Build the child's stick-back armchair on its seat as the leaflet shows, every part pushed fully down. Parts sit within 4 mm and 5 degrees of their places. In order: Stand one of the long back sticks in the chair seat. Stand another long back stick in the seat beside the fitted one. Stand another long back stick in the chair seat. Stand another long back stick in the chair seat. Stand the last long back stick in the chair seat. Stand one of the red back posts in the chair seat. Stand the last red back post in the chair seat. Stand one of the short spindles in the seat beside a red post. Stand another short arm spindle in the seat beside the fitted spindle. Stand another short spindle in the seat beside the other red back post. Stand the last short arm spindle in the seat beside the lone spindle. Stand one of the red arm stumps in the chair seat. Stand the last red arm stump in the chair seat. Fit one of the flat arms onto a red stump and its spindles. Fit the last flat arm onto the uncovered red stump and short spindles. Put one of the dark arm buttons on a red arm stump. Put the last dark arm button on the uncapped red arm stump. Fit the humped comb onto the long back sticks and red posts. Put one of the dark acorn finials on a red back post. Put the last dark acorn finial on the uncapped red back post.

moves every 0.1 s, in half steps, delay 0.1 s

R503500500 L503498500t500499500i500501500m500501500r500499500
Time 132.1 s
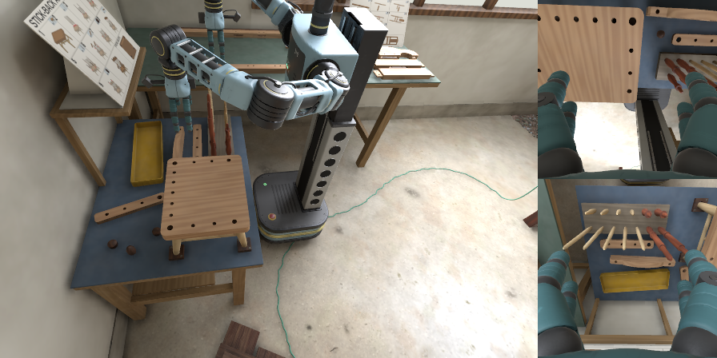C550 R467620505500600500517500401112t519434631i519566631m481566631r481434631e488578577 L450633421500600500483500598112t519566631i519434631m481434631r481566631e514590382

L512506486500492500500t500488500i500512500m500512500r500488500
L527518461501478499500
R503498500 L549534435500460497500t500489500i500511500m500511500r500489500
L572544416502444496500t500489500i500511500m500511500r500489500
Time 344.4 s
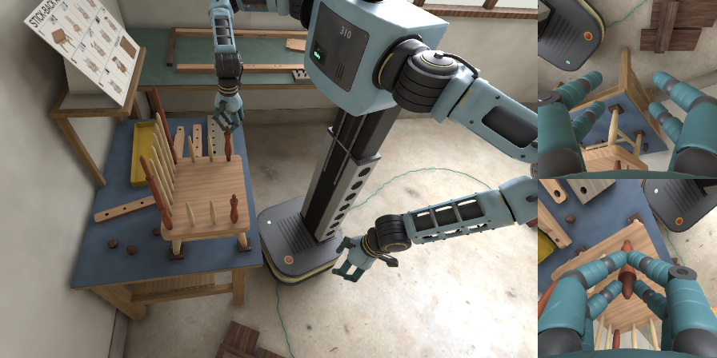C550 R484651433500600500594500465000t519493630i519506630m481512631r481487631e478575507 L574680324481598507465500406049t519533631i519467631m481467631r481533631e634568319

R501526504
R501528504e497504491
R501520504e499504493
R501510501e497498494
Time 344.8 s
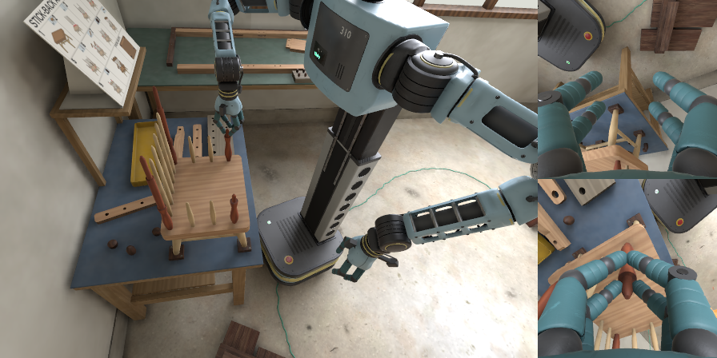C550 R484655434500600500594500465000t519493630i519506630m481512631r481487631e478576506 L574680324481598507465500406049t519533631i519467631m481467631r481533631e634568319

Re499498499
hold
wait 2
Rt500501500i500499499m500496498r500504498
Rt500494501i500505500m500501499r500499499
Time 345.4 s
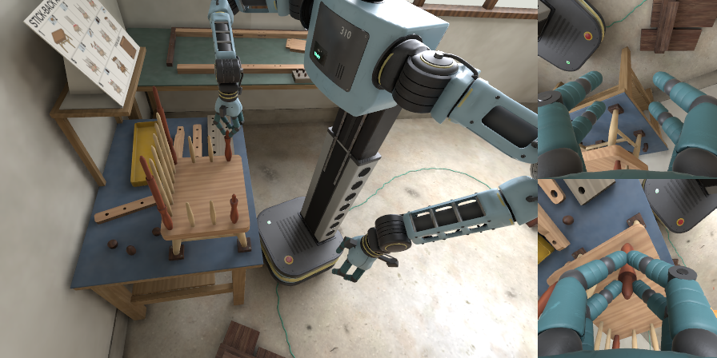C550 R484656433500600500594500465000t519493630i519506630m481512631r481487631e477576506 L574680324481598507465500406049t519533631i519467631m481467631r481533631e634568319

Rt500488501i500512501m500507500r500494500
Rt500487501i500514501m500508500r500492500
Rm500507500r500493500
Rt500496500
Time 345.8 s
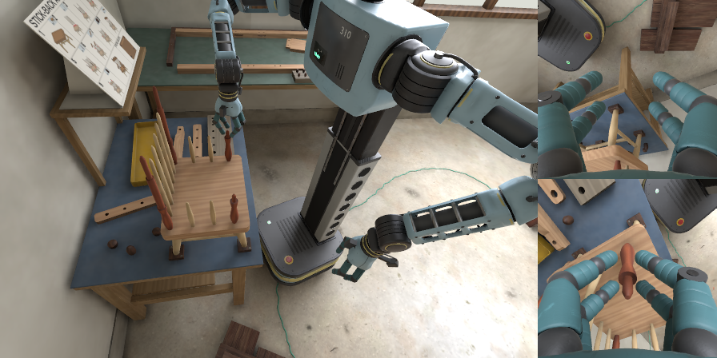C550 R484656433500600500594500465020t519481631i519517631m481518631r481482631e477576506 L574680324481598507465500406049t519533631i519467631m481467631r481533631e634568319

hold
hold
R501486501
R501462501
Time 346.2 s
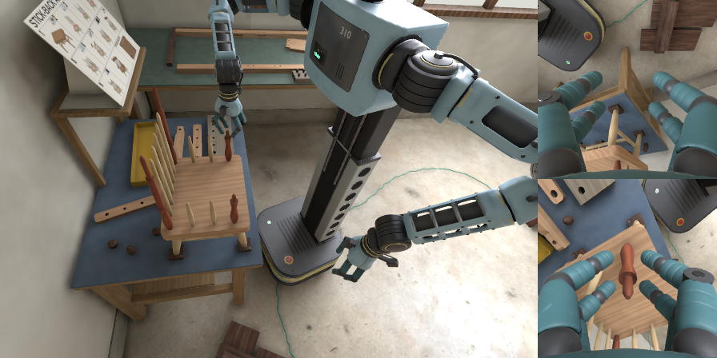C550 R484656434500600500594500465026t519479631i519521631m481521631r481479631e477576506 L574680324481598507465500406049t519533631i519467631m481467631r481533631e634568319

R501446507t500489500i500511500m500511500r500489500
R501442518503500500500
R502460531504500499500
R500484544506500497500
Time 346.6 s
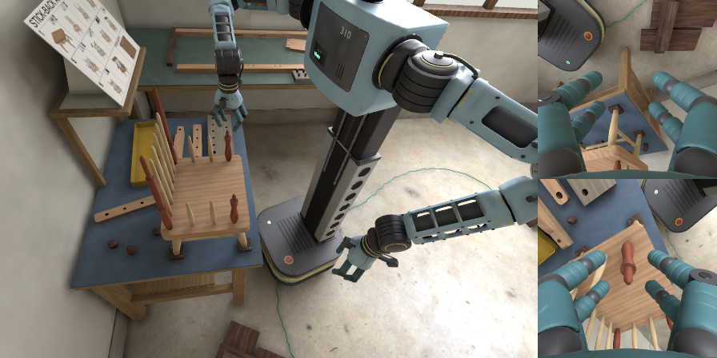C550 R484648435500600500594500465044t519469631i519530631m481529631r481470631e478573508 L574680324481598507465500406049t519533631i519467631m481467631r481533631e634568319

R497510558507500496500
R493534575510502496500
R491552590510502496500
R488566601513502496500
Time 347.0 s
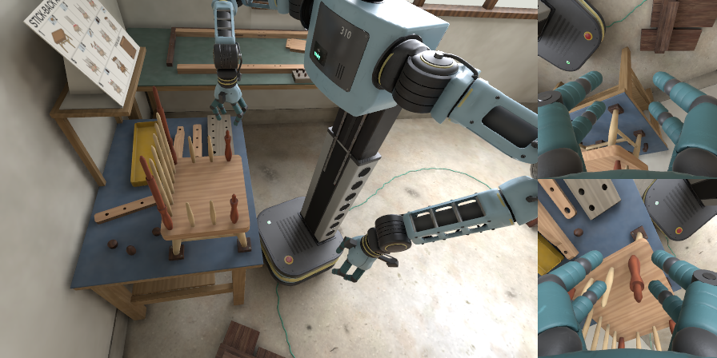C550 R483650444502600504593500464048t519468631i519532631m481532631r481468631e481572514 L574680324481598507465500406049t519533631i519467631m481467631r481533631e634568319

R486578606514502495500
R484586606514502495500
R484592603514502495500
R482596598514502495500
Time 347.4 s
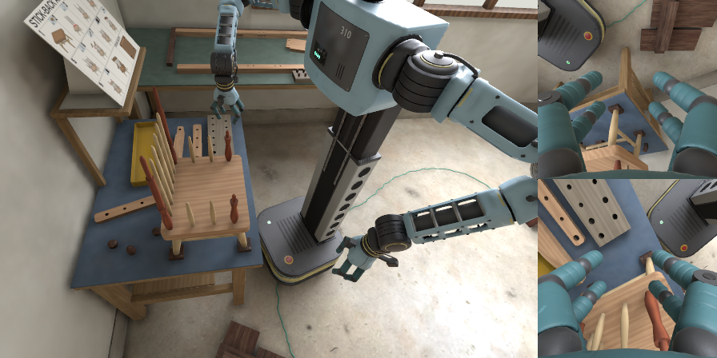C550 R481663461505599511593499463048t519468631i519532631m481532631r481468631e487574522 L574680324481598507465500406049t519533631i519467631m481467631r481533631e634568319

R484598594516502496500e504514502
R483602590516502496500
R484606586516502496500
R484610583514502495500
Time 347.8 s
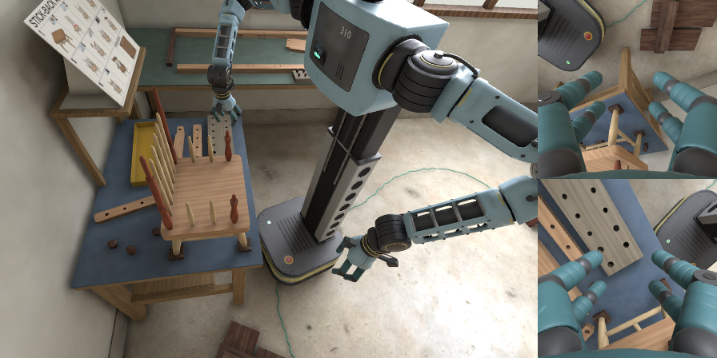C550 R478679477508598520593500462048t519468631i519532631m481532631r481468631e489576523 L574680324481598507465500406049t519533631i519467631m481467631r481533631e634568319

R487612577514502495500
R488614572513502496500
R491606563513502496500
R492588554510502499500
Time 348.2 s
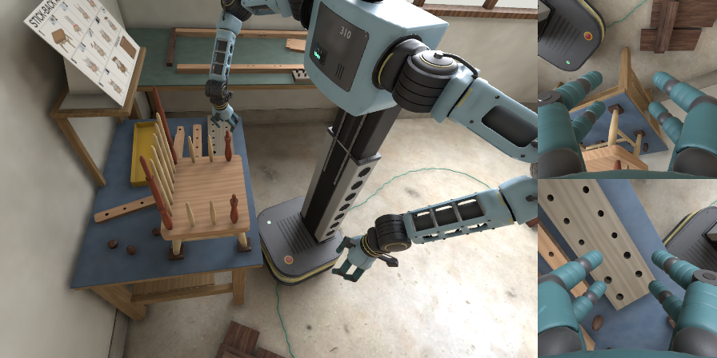C550 R475698489513595527592499461048t519468631i519532631m481532631r481468631e487583518 L574680324481598507465500406049t519533631i519467631m481467631r481533631e634568319

R496562537507500499500
R498534521
R500512508501500501500
hold
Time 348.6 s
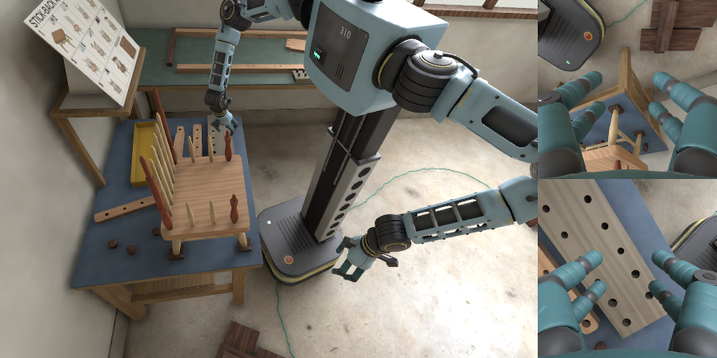C550 R474708495514594531592499460048t519468631i519532631m481532631r481468631e486591512 L574680324481598507465500406049t519533631i519467631m481467631r481533631e634568319

hold
hold
B500499501
B500495508
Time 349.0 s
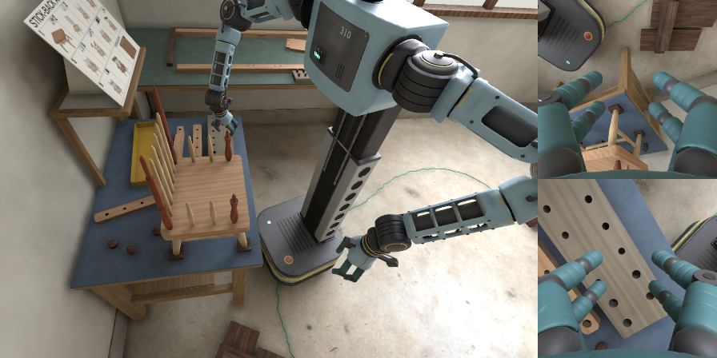C550 R474708495513594531592500460048t519468631i519532631m481532631r481468631e486591512 L574680324481598507465500406049t519533631i519467631m481467631r481533631e634568319

R501500501 B501485520
B503474536
B505464550
B506456561
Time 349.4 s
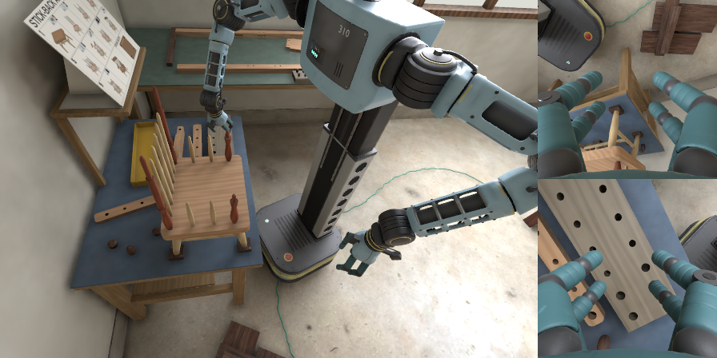C550 R467708493511594532594501467048t519468631i519532631m481532631r481468631e479591512 L579680329480598506472500404049t519533631i519467631m481467631r481533631e637568327

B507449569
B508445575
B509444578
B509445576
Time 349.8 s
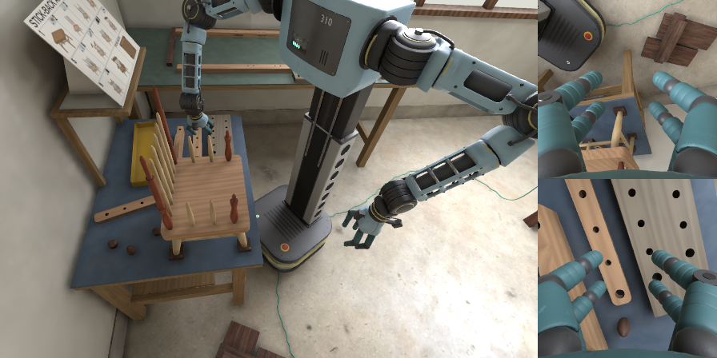C550 R444708488504594534599500486048t519468631i519532631m481532631r481468631e454591508 L586680349479598502492500400049t519533631i519467631m481467631r481533631e644568356

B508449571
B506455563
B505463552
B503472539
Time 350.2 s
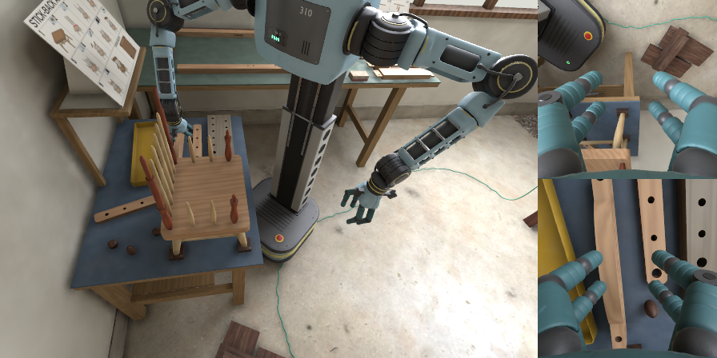C550 R423708477498594534600500506048t519468631i519532631m481532631r481468631e429591498 L590680369480598498512500401049t519533631i519467631m481467631r481533631e646568388

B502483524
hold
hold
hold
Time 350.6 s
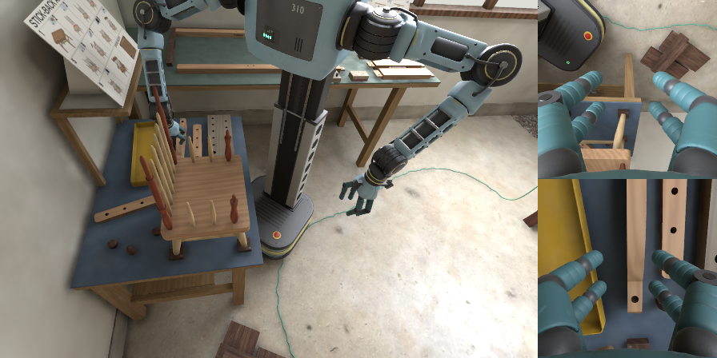C550 R417708473496594534599500512048t519468631i519532631m481532631r481468631e420591493 L590680375480598496517500402049t519533631i519467631m481467631r481533631e645568401

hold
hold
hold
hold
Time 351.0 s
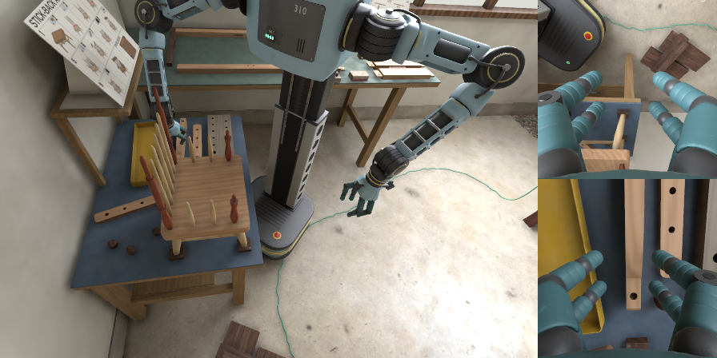C550 R418708473496594534599500512048t519468631i519532631m481532631r481468631e420591493 L591680374480598497517500402049t519533631i519467631m481467631r481533631e645568400

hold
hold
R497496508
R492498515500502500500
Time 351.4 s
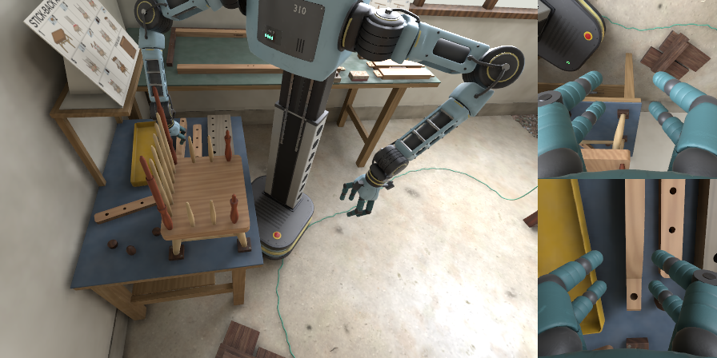C550 R418708473496594534599500512048t519468631i519532631m481532631r481468631e420591493 L591680374480598497517500402049t519533631i519467631m481467631r481533631e645568400

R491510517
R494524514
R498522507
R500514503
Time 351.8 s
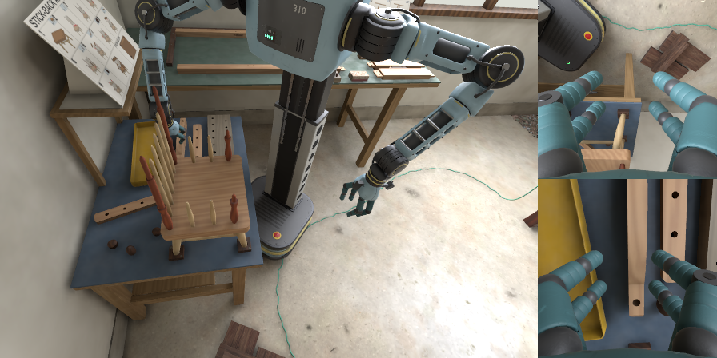C550 R417710475496594534599500511048t519468631i519532631m481532631r481468631e420591494 L591680374480598497517500402049t519533631i519467631m481467631r481533631e645568400

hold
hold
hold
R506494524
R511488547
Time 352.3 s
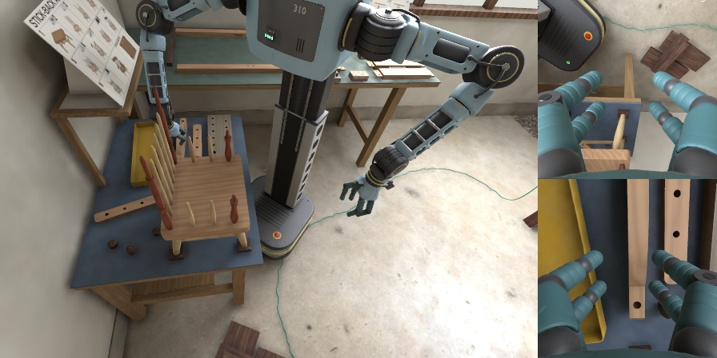C550 R417711475496594534599500511048t519468631i519532631m481532631r481468631e421592493 L591680374480598497517500402049t519533631i519467631m481467631r481533631e645568400

R513484575
R513486587
R507498575
R504512551500498500500
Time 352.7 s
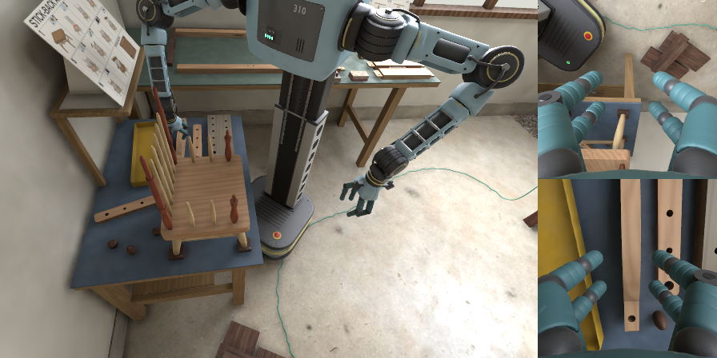C550 R418709484496594534599500511048t519468631i519532631m481532631r481468631e420589500 L591680374480598497517500401049t519533631i519467631m481467631r481533631e645568400

R500514527
R501510510
hold
hold
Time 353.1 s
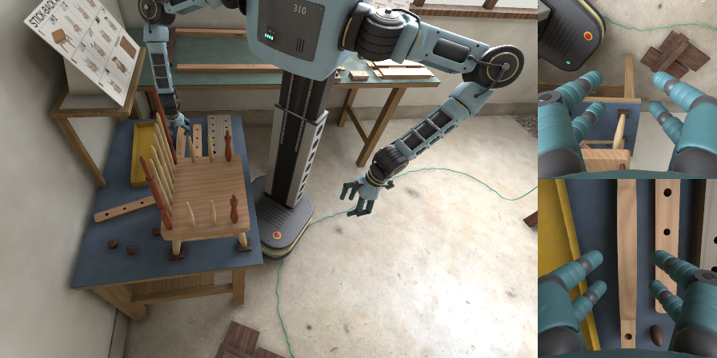C550 R418711491496594534599500512048t519468631i519532631m481532631r481468631e420589503 L591680374480598497517500402049t519533631i519467631m481467631r481533631e645568400

hold
R500520503
R500540506
R500556508
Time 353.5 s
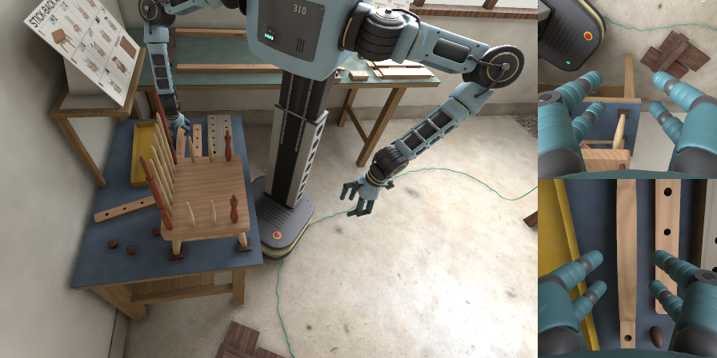C550 R419712491496594534599500512048t519468631i519532631m481532631r481468631e421590502 L591680374480598497517500402049t519533631i519467631m481467631r481533631e645568400

R500560508
R500558508500502500500
R500554508
R500536506
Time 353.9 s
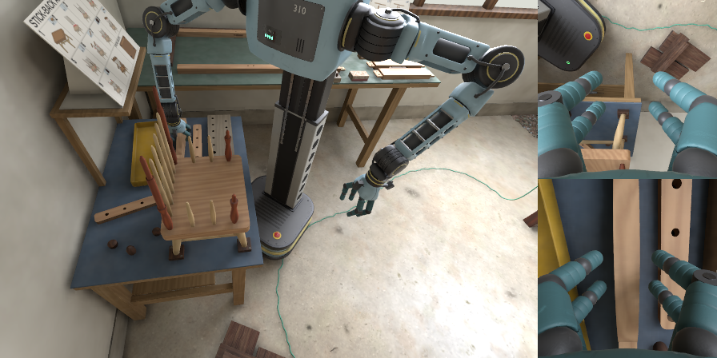C550 R418722492496594534599500511048t519468631i519532631m481532631r481468631e423597498 L591680374480598497517500402049t519533631i519467631m481467631r481533631e645568400

hold
R500506500
Rt500505500i500495500m500495500r500505500
hold
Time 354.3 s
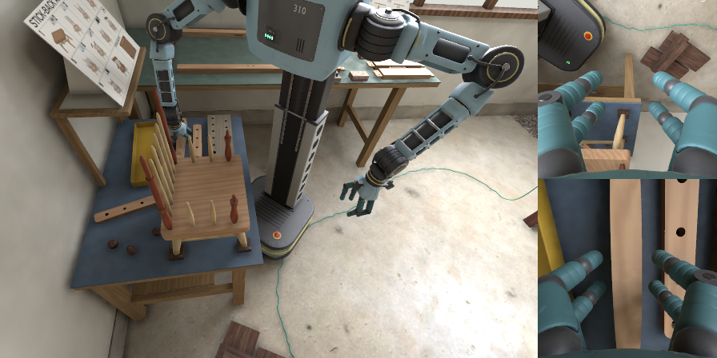C550 R418726493496594534599500511048t519468631i519532631m481532631r481468631e426601495 L591680374480598497517500402049t519533631i519467631m481467631r481533631e645568400

Rt500505500i500495500m500495500r500505500
Rt500505500i500495500m500495500r500505500
Rt500505500i500495500m500495500r500505500
Rt500505500i500495500m500495500r500505500
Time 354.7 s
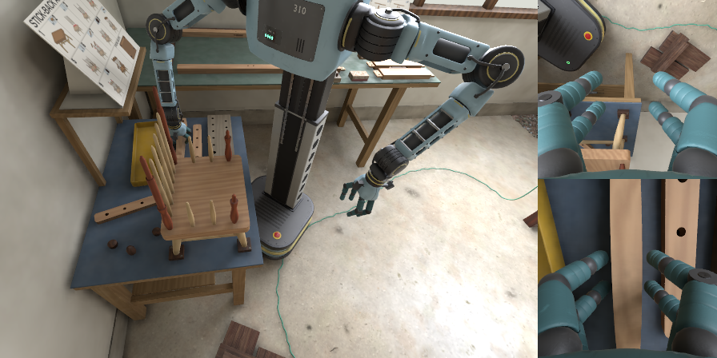C550 R418726493496594534599500511035t519475631i519526631m481526631r481474631e426601495 L591680374480598497517500402049t519533631i519467631m481467631r481533631e645568400

Rt500505500i500495500m500495500r500505500
Rt500505500i500495500m500495500r500505500
Rt500505500i500495500m500495500r500505500
Rt500500499i500495500m500495500r500505500
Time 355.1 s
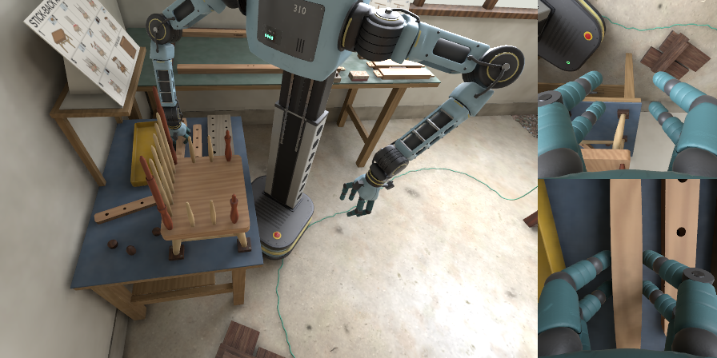C550 R418726493496594534599500511024t519480631i519520631m481520631r481480631e426601495 L591680374480598497517500402049t519533631i519467631m481467631r481533631e645568400

Rt500502499i500498499m500498499r500501499
Rt500511496i500486495m500486495r500514495
Rt500520493i500474488m500474488r500526488
Rt500524489i500466482m500466482r500534482
Ri500466481
Rr500531483
hold
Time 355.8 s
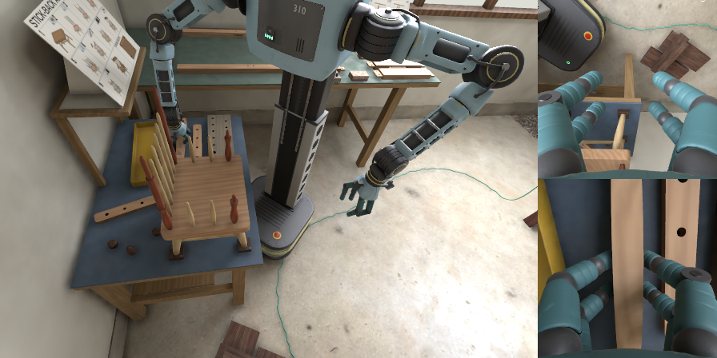C550 R418726493496594534599500511020t519483630i519518631m481518631r481483630e426601495 L591680374480598497517500402049t519533631i519467631m481467631r481533631e645568400

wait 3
R500498500
hold
hold
R501474499e486476505
R504450499
R517428503
R538420511500498500500
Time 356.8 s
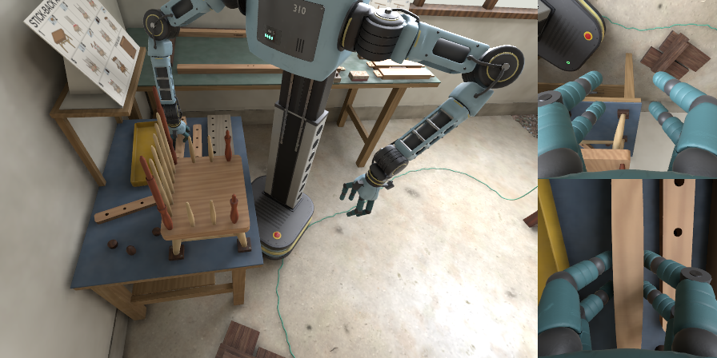C550 R418722492496594534599500511020t519483630i519518631m481518631r481483630e424598496 L590680374480598497517500402049t519533631i519467631m481467631r481533631e645568400

R566418515
R589422516501498499500
R610436512
R621454507500498497500
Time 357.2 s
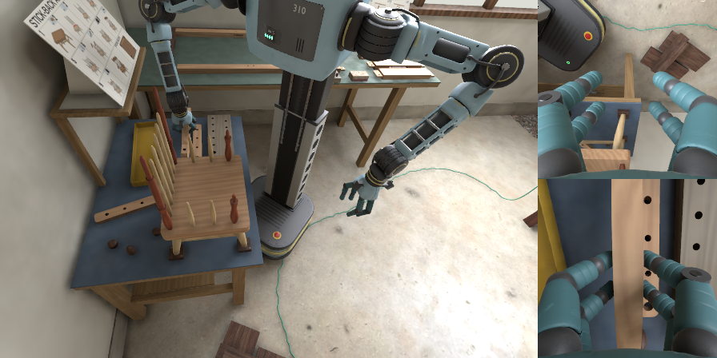C550 R429709495496594534599500512020t519483630i519518631m481518631r481483630e421588505 L590680374480598497517500402049t519533631i519467631m481467631r481533631e645568400

R630476502
R632494498500498497500e508534476
R633510493
R629520492501498499500
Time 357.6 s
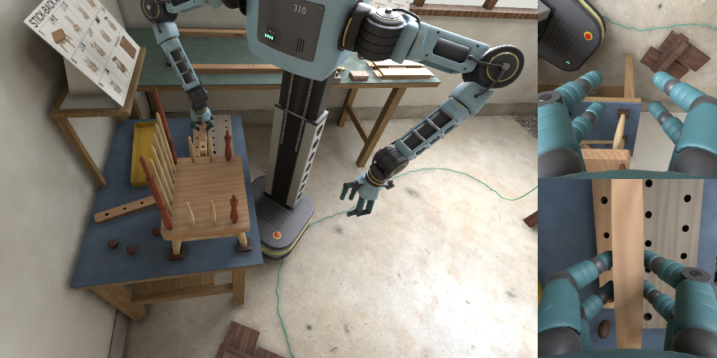C550 R450705495496594534599500513019t519483630i519518631m481518631r481483630e421589507 L591680374480598496517500402049t519533631i519467631m481467631r481533631e645568400

R618528494
R601532496
R567538498
R535542500
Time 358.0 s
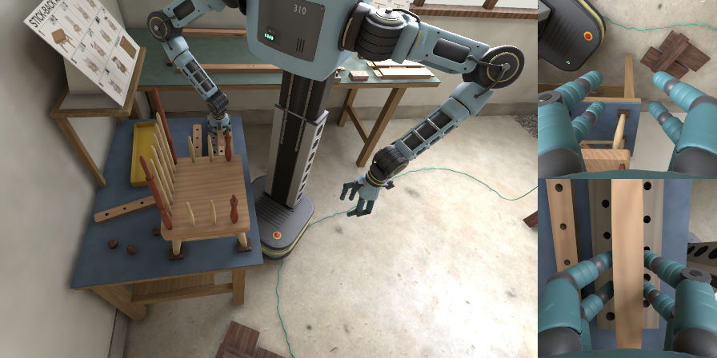C550 R468710494496594534599499514019t519483630i519518631m481518631r481483630e426600499 L591680374480598497517500402049t519533631i519467631m481467631r481533631e645568400

R511542500
R501534501
R500520500t500521491m500467481
R500508500
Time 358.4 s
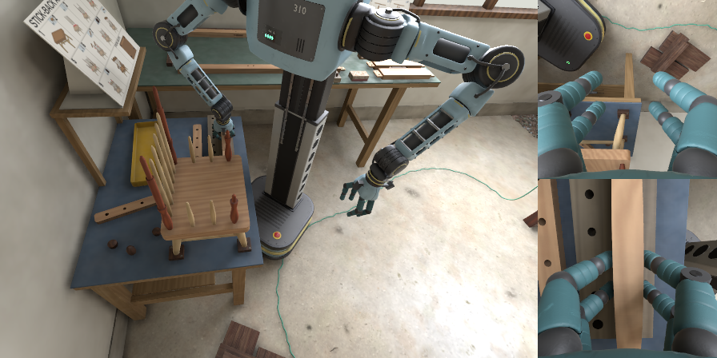C550 R471717494496594534599499514019t519483630i519518631m481518631r481483630e429606496 L591680374480598497517500402049t519533631i519467631m481467631r481533631e645568400

hold
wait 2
R500500500t500516493i500473487m500474487r500525488
Rt500506498i500490497m500491497r500509497
Rt500499500i500501500m500501500r500499500
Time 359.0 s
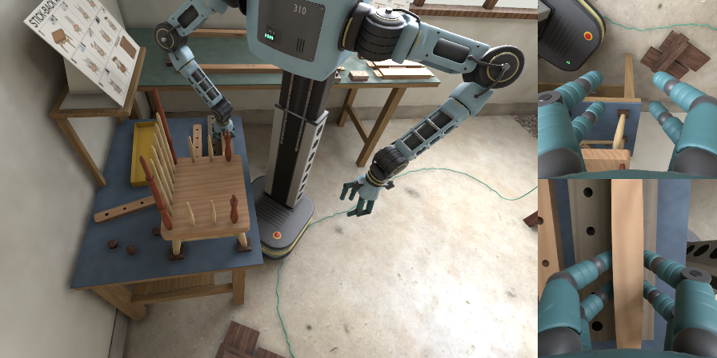C550 R471718494496594534599499514020t519483630i519518631m481518631r481483630e430607496 L591680374480598497517500402049t519533631i519467631m481467631r481533631e645568400

Rt500497500i500503500m500503500r500497500
Rt500495500i500505500m500504500r500495500
Rt500487500i500513500m500513500r500487500
R500500503t500488500i500511500m500511500
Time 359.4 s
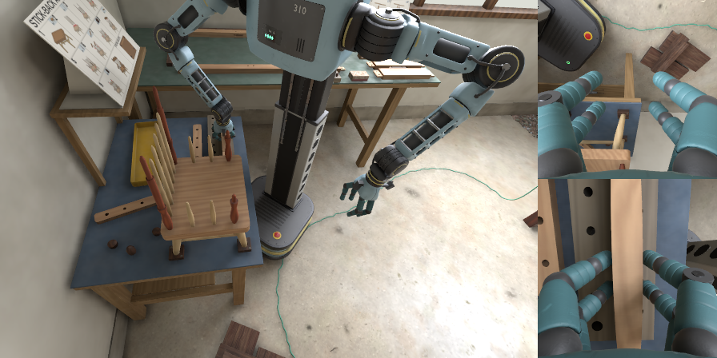C550 R471718494496594534599499514027t519479631i519522631m481522631r481479631e430607496 L591680374480598497517500402049t519533631i519467631m481467631r481533631e645568400

Rt500492500m500508500
Rt500498500m500503500r500497500
Ri500501500r500499500
R500496500
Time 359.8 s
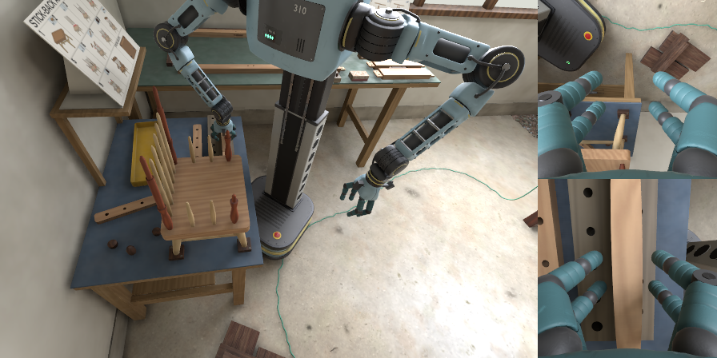C550 R471718494496594534599499514048t519468631i519532631m481532631r481468631e430607496 L591680374480598497517500402049t519533631i519467631m481467631r481533631e645568400

R500474497
R500448494e477470508
R500426492
R496416490499498499500t500494500i500506500m500506500r500494500
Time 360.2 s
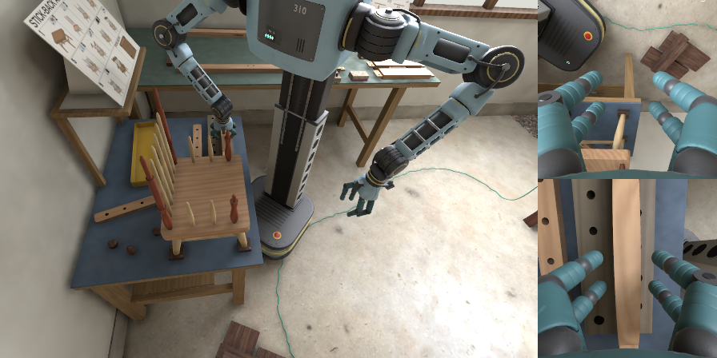C550 R471713493496594534599499514048t519468631i519532631m481532631r481468631e429605497 L591680374480598497517500402049t519533631i519467631m481467631r481533631e645568400

R475418488493486498500
R448422485486472500500
R423424479483456499500r500497500
R406424470483444499500
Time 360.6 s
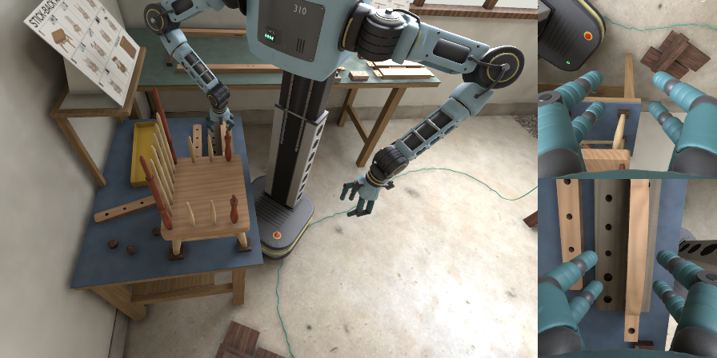C550 R466700491494595529597499523059t519463631i519537631m481537631r481463631e423596502 L591680374479598497517500402049t519533631i519467631m481467631r481533631e645568400

R397426465487434498500
R397428465492428500500
R399430471494424503500
R405434477496422504500
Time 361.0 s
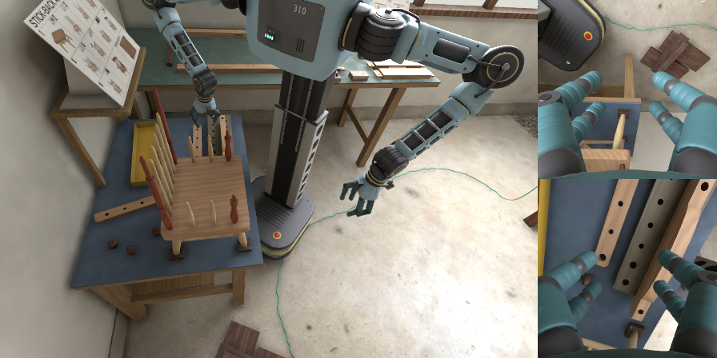C550 R450688485487597519583501556060t519462631i519538631m481538631r481462631e421581512 L591680374480598497517500402049t519533631i519467631m481467631r481533631e645568400

R411438487496422504500
R417444498496422501500
R423448514496422501500
R430454530494422500500
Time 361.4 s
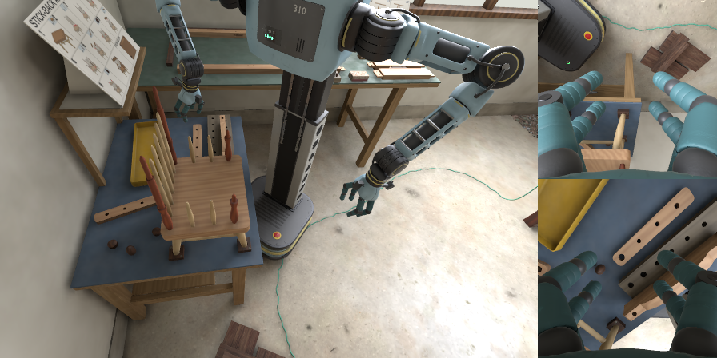C550 R435678482480598509551503586060t519462631i519538631m481538631r481462631e424570525 L591680374480598497517500402049t519533631i519467631m481467631r481533631e645568400

R442464549496422498500
R455476564496422496500
R471490574496422496500
R483500579496424493500
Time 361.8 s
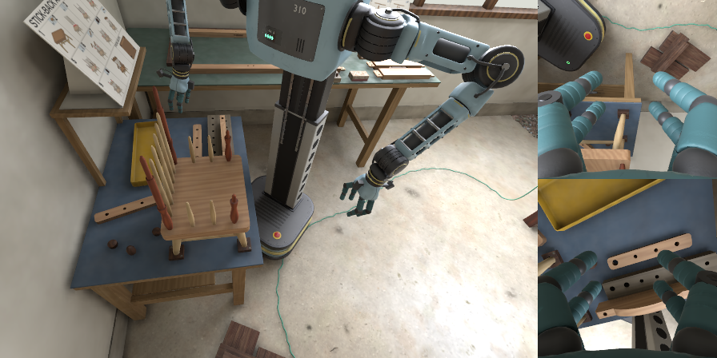C550 R426672490480598498510504599060t519462631i519538631m481538631r481462631e434560537 L591680375480598496517500402049t519533631i519467631m481467631r481533631e645568400

R492508579497424491500
R497514576499424490500
R499522572502424490500
R500530568503424489500
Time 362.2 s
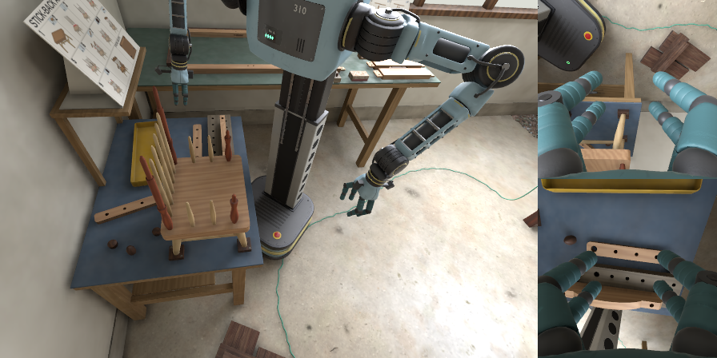C550 R425674502488599489467506594060t519462631i519538631m481538631r481462631e438551540 L591680375479598496517500402049t519533631i519467631m481467631r481533631e645568400

R502540561505424487500
R504550551506424489500
R506560536509424489500
R508568520509424489500
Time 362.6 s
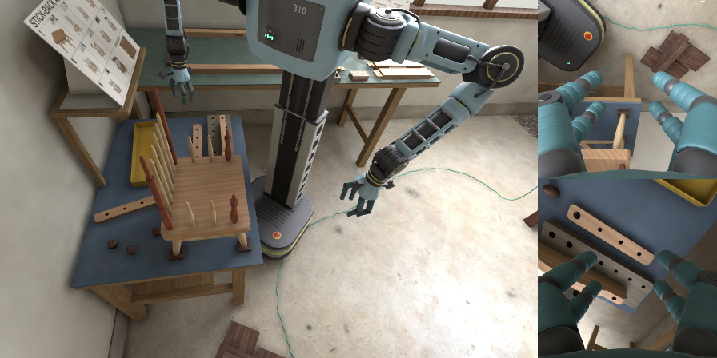C550 R425680512499599489431507572060t519462631i519538631m481538631r481462631e431550533 L591680375480598496517500402049t519533631i519467631m481467631r481533631e645568400

R514576506512426489500
R520580495512426489500
R523584487512424492500
R523588481513424493500
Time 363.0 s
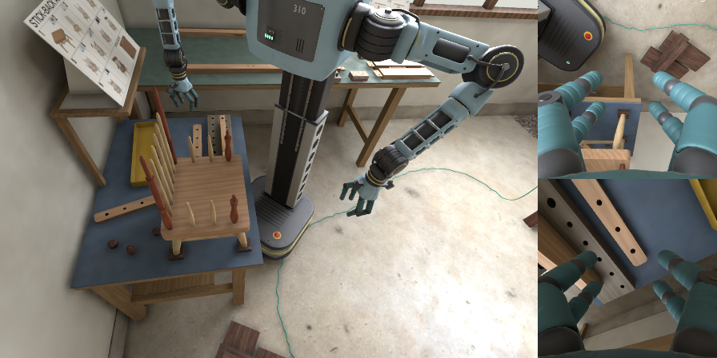C550 R428693513508600497408509538060t519462631i519538631m481538631r481462631e424561526 L590680374480598497517500402049t519533631i519467631m481467631r481533631e645568400

R524600475512424495500
R525612471509430497500
R524622473500444497500
R522622477492460497500e554628491
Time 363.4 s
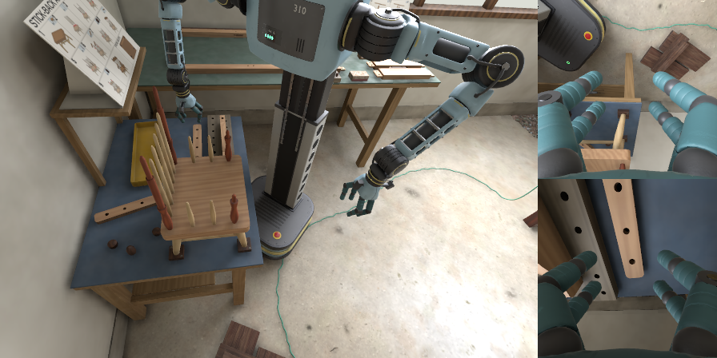C550 R432710509511599507401511498060t519462631i519538631m481538631r481462631e428579528 L591680375480598496517500402049t519533631i519467631m481467631r481533631e645568400

R516608485489478497500
R510584490489492500500
R504552496
hold
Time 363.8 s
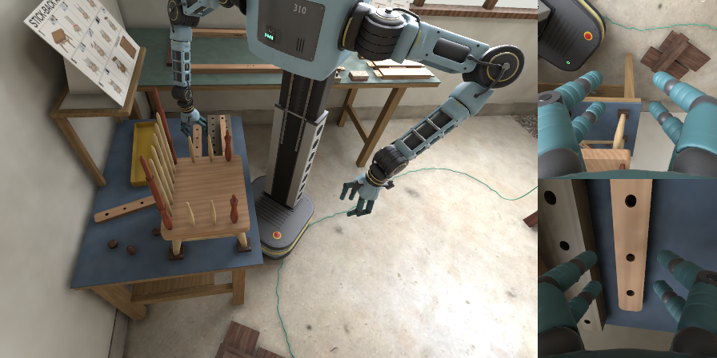C550 R434727507513599503402513485060t519462631i519538631m481538631r481462631e436598526 L591680375480598496517500401049t519533631i519467631m481467631r481533631e645568400

hold
hold
hold
R499518501
